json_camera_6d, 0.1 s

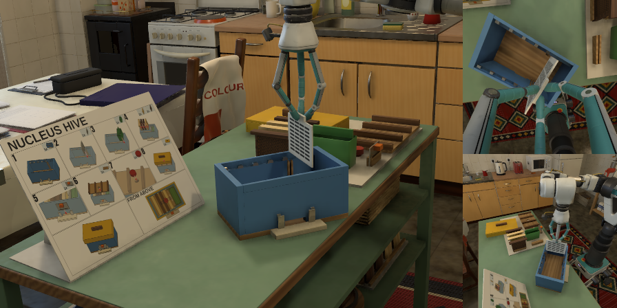R 150 -86 1397, 6 94 34, 94 -17 29, 10, tips 0 -7 200, 12 7 200, -11 7 200. Base. Camera 631, -5 -94 -34
{"arm": {"position": [0.150, -0.086, 1.397], "rotation": [-0.332, -0.307, 0.892, 0.942, -0.165, 0.294], "gripper": 0.010, "thumb": [0.000, -0.007, 0.200], "index": [0.012, 0.007, 0.200], "middle": [-0.011, 0.007, 0.200]}, "base": [0.000, 0.000, 0.000]}

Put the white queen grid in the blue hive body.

{"arm": {"position": [0.151, -0.071, 1.403], "rotation": [-0.332, -0.305, 0.893, 0.942, -0.165, 0.294], "gripper": 0.000, "thumb": [0.000, 0.003, 0.196], "index": [0.010, 0.000, 0.198], "middle": [-0.009, 0.001, 0.198]}, "base": [0.000, 0.000, 0.000]}
